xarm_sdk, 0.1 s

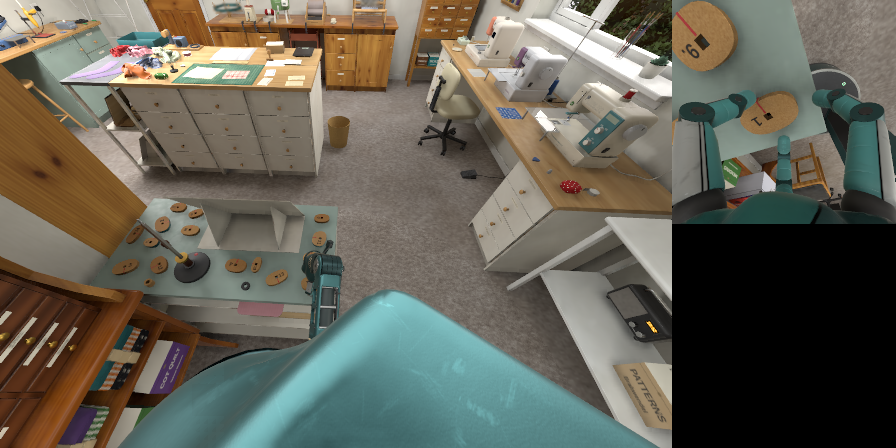R 307 -284 810, 0 0 -100, -94 35 0, 75, tips 0 -46 152, 40 23 152, -39 23 153. Base. Head -54 53. Camera 73 -60 1581, 35 -49 -80, -81 -58 0
arm.set_servo_cartesian([307.3, -284.2, 810.4, -180.0, 0.0, -110.5])
arm.set_gripper_position(430)
arm.move_thumb(0.0, -45.8, 152.3)
arm.move_index(39.6, 22.9, 152.4)
arm.move_middle(-39.4, 22.8, 152.7)
base.move(0.0, 0.0, 0.0)
head.move(-54.5, 53.4)

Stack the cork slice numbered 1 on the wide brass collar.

arm.set_servo_cartesian([307.3, -284.2, 799.3, -179.9, 0.0, -110.4])
arm.set_gripper_position(431)
arm.move_thumb(0.0, -46.0, 152.9)
arm.move_index(39.5, 22.5, 152.5)
arm.move_middle(-39.4, 23.5, 152.7)
